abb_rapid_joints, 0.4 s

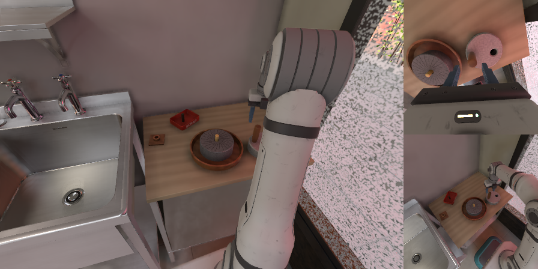R joints 33 20 95 0 66 -6, 498 -281 959, 0 1 -100, -46 -89 -1, 53. Torso joints 370. Base. Camera 3 123 1409, 71 -24 -66, -31 -95 0
MoveAbsJ [32.8,19.7,95.1,0.3,65.6,-5.8], vmax, fine, tool0;
g_MoveTo 52.6;
Set_torso [369.7];
Set_base [0.0,0.0,0.0];

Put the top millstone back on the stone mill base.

MoveAbsJ [33.0,20.1,95.3,0.1,64.9,-5.9], vmax, fine, tool0;
